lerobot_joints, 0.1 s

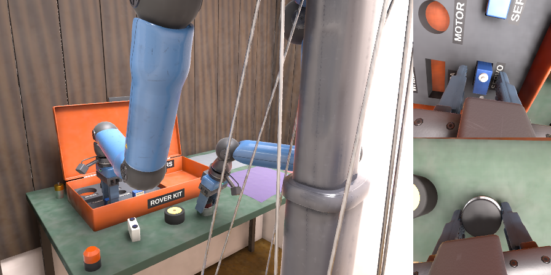R joints -29 -27 120 -8 -72 23, 324 -113 31, 37 5 -93, 14 -99 0, 55. L joints -12 16 84 0 -100 -83, 527 124 56, 0 0 -100, -100 8 0, 44. Torso joints 735. Base. Camera -341 534 492, 69 -68 -24, -70 -72 1
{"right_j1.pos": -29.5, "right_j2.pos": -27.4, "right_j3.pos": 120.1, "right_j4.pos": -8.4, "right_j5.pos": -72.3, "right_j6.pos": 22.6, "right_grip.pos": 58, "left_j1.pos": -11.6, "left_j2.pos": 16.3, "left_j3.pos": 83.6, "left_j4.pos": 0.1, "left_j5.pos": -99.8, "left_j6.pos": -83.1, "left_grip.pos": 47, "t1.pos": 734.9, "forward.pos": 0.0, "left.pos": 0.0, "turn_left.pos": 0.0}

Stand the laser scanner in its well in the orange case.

{"right_j1.pos": -29.5, "right_j2.pos": -27.4, "right_j3.pos": 120.8, "right_j4.pos": -8.4, "right_j5.pos": -72.9, "right_j6.pos": 22.5, "right_grip.pos": 48, "left_j1.pos": -11.6, "left_j2.pos": 16.3, "left_j3.pos": 84.2, "left_j4.pos": 0.1, "left_j5.pos": -100.4, "left_j6.pos": -83.1, "left_grip.pos": 47, "t1.pos": 735.0, "forward.pos": 0.0, "left.pos": 0.0, "turn_left.pos": 0.0}
